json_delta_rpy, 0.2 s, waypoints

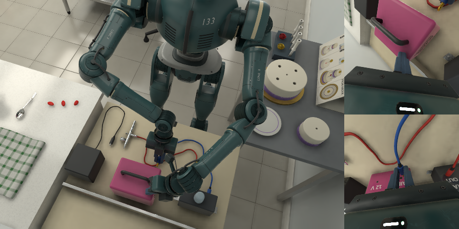R 492 2 61, 34 -1 -94, 0 100 -1, 13. L 637 10 130, 14 -57 -81, -18 79 -59, 0. Base. Camera 827 100 1071, -47 -9 -88, -26 96 4

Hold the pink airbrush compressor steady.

{"right": {"position": {"x": 5.3, "y": -3.6, "z": -3.0}, "rotation": {"roll": 0.0, "pitch": 0.2, "yaw": 0.0}, "grip": 0.00}, "left": {"position": {"x": 0.9, "y": 0.2, "z": -18.9}, "rotation": {"roll": 1.2, "pitch": 0.5, "yaw": 0.1}}}
